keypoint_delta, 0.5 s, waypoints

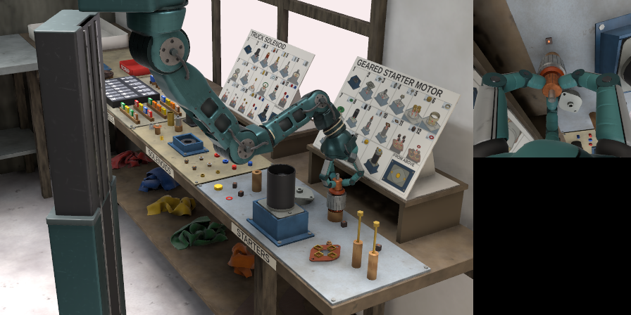R 274 845 1738, 0 100 0, -96 0 27, 22, tips 0 -19 136, 16 10 136, -17 10 136. Base. Camera 951, 0 40 92, 100 0 0

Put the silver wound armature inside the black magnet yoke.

R501342469488499509514499491t500516487i476486478m524486479 B500500500
